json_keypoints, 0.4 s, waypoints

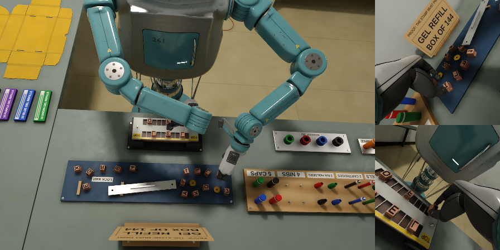R 363 78 102, -2 2 -100, -100 0 2, 5, tips 15 32 124, 15 60 126, 7 45 63. L 551 207 56, 0 0 -100, -93 36 0, 14, tips 15 -26 125, 15 -67 126, 6 -44 74. Base. Camera 860 -15 1017, -46 9 -89, 0 100 10
{"right": {"points": [364.4, 76.0, 222.3, 375.4, 78.1, 102.1, 349.9, 78.1, 102.5], "thumb": [15.4, 32.1, 124.0], "index": [15.5, 60.3, 125.7], "middle": [6.7, 44.9, 62.6]}, "left": {"points": [550.3, 207.0, 175.7, 534.7, 212.9, 55.6, 566.6, 200.7, 55.7], "thumb": [14.9, -26.4, 124.6], "index": [15.5, -67.5, 125.6], "middle": [6.1, -43.6, 74.4]}, "base": [0.0, 0.0, 0.000]}

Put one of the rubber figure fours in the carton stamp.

{"right": {"points": [364.5, 75.9, 212.3, 372.7, 78.1, 92.2, 352.7, 78.1, 92.5], "thumb": [16.3, 40.1, 122.0], "index": [17.4, 51.5, 122.7], "middle": [6.6, 45.0, 62.4]}, "left": {"points": [550.4, 206.6, 175.8, 534.7, 212.4, 55.8, 566.8, 200.5, 55.9], "thumb": [15.7, -25.8, 124.6], "index": [15.4, -67.2, 125.5], "middle": [5.7, -43.1, 74.1]}, "base": [-0.4, 0.1, 0.000]}
